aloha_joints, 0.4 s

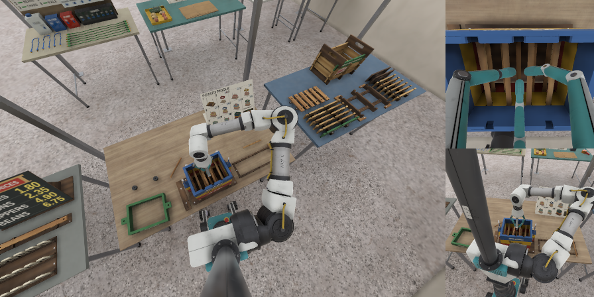R joints 117 26 -106 113 -72 78 11, 380 3 206, -3 -1 -100, -32 -95 2, 15, tips 0 -14 198, 13 8 197, -11 6 197. Torso joints 309. Base. Camera 96 -21 1053, 42 -11 -90, -26 -97 0
[2.036, 0.448, -1.855, 1.979, -1.256, 1.357, 0.197, 0.09, 0.000, -0.014, 0.198, 0.013, 0.008, 0.197, -0.011, 0.006, 0.197, 0.309, 0.000, 0.000, 0.000]

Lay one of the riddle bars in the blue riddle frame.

[2.036, 0.448, -1.855, 1.980, -1.256, 1.357, 0.198, 0.16, 0.000, -0.021, 0.199, 0.018, 0.010, 0.199, -0.018, 0.011, 0.199, 0.309, 0.000, 0.000, 0.000]
